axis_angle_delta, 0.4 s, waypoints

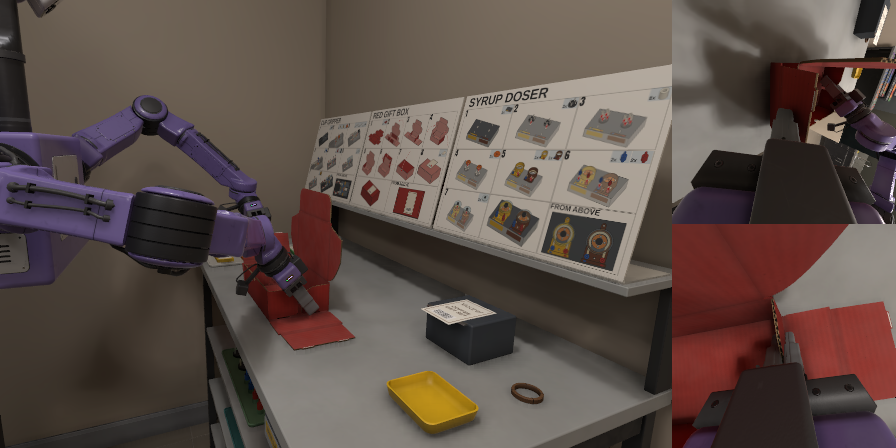R 585 -108 881, 58 3 -81, 4 -100 0, 6. L 546 170 960, 16 -70 -70, -9 -71 69, 0. Base. Camera 311 -922 1225, 37 91 -18, 93 -38 2

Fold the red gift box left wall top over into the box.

right position: 0.0 -0.1 -0.6; rotation: 0.38 -0.27 -0.88 0.1; gripper: 0.0
left position: 0.2 -1.7 -0.8; rotation: -0.07 -1.00 0.00 1.6; gripper: 4.2
base: 0.0 0.0 0.0
